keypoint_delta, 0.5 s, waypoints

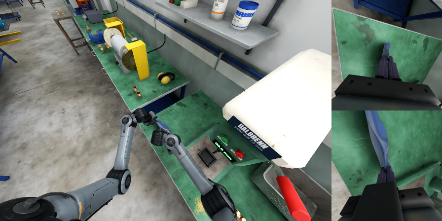R 25 741 260, 31 89 33, 73 -44 51, 6. L -77 741 386, 33 90 29, 73 -44 51, 6. Base. Head 22 57. Camera 825, 0 84 54, 100 0 0

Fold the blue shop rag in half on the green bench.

R458542467530482523521481516 L459544466522478518531480525 B500500500
